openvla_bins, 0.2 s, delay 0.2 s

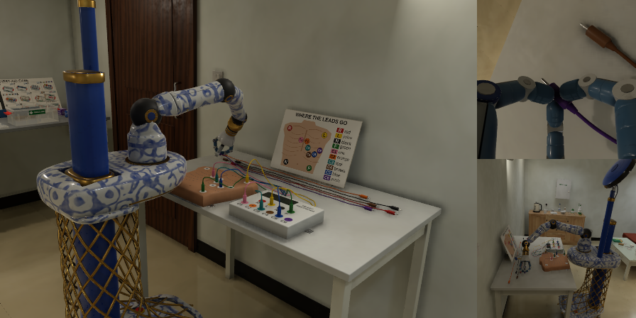R -104 -27 2108, -43 68 59, 60 70 -38, 10, tips 0 -12 130, 12 5 132, -12 5 132. Base. Camera 614, 3 -96 -28

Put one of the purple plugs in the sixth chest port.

134 119 92 112 140 113 0 128 128 128 127 128 128 128 128 128 128 128 128
